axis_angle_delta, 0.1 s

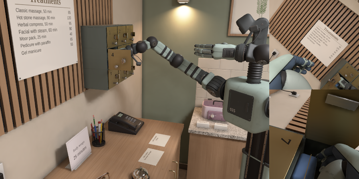R 612 -522 492, 53 -66 -54, 84 48 24, 31, tips 13 9 105, 13 68 105, 5 37 58, -8 34 52. L 412 47 624, -8 -100 3, -100 9 4, 81, tips 13 10 103, 18 -89 104, 3 -89 105, -11 -90 102. Camera 1079 766 726, -42 -86 -28, -90 44 0

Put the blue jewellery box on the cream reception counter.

right position: -0.5 0.4 0.4; gripper: 1.6; thumb: 0.2 2.4 -0.4; index: 0.2 -2.3 -0.5; middle: 0.0 0.0 -0.3; ring: 0.0 0.0 -0.2
left position: 0.0 0.0 0.0
